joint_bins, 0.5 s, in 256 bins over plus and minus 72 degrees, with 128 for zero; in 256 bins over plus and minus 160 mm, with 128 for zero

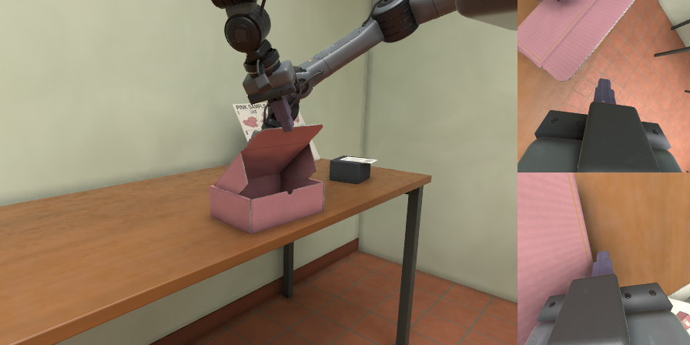R joints 79 -2 -127 49 -31 4 61, 643 26 82, 33 26 -91, 94 0 34, 0. L joints 101 54 -119 122 -41 7 98, 399 132 254, 1 -51 -86, -85 -46 26, 0. Torso joints 517. Base. Camera -161 697 326, 74 -64 -22, -66 -76 0

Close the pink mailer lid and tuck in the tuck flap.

128 128 128 128 128 128 128 0 132 72 126 89 111 170 104 0 128 128 128 128
